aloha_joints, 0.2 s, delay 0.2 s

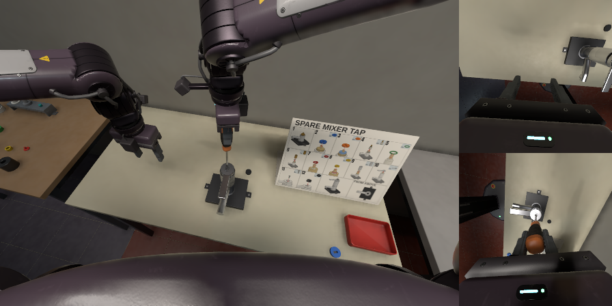R joints 138 6 -123 102 -53 42 -88, 437 8 372, 0 0 -100, 100 7 0, 29. L joints 126 49 -131 115 -69 15 -43, 441 247 273, 0 0 -100, -21 -98 0, 62. Torso joints 854. Base. Head 0 55. Camera 129 2 734, 57 0 -82, 0 -100 0
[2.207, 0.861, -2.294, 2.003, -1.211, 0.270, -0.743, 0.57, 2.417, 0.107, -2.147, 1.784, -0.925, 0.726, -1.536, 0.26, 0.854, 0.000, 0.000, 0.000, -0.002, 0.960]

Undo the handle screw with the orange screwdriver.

[2.204, 0.861, -2.296, 2.004, -1.208, 0.267, -0.743, 0.57, 2.302, 0.150, -2.015, 1.754, -1.117, 0.643, -0.663, 0.00, 0.856, 0.000, 0.000, 0.000, -0.001, 0.960]
